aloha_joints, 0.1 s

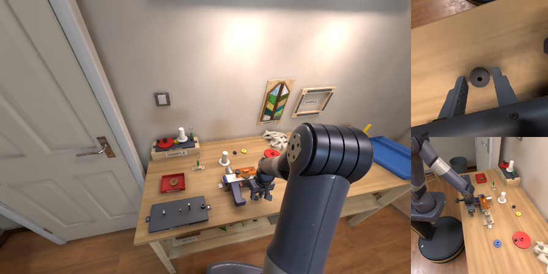R joints 6 34 103 0 43 -25, 445 -37 842, 0 0 -100, -34 94 0, 36. Torso joints 460. Base. Camera 28 166 1501, 80 12 -59, 14 -99 0
[0.098, 0.599, 1.797, 0.005, 0.746, -0.445, 0.33, 0.460, 0.000, 0.000, 0.000]

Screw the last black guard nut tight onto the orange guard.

[0.098, 0.609, 1.801, 0.005, 0.732, -0.444, 0.33, 0.460, 0.000, 0.000, 0.000]
